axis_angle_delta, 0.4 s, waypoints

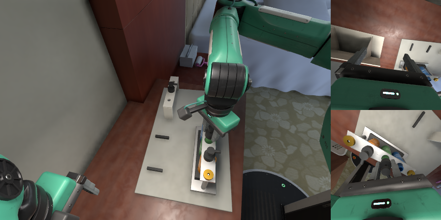R 437 -53 971, 0 0 -100, 71 -71 0, 31. L 662 252 1062, 0 0 -100, 0 -100 0, 110. Camera 472 227 1414, 22 -59 -78, -96 -26 -7

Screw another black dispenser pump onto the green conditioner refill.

right position: 0.0 0.0 -0.6; gripper: 0.0
left position: 0.0 0.0 0.0; rotation: 0.24 -0.97 0.04 0.1
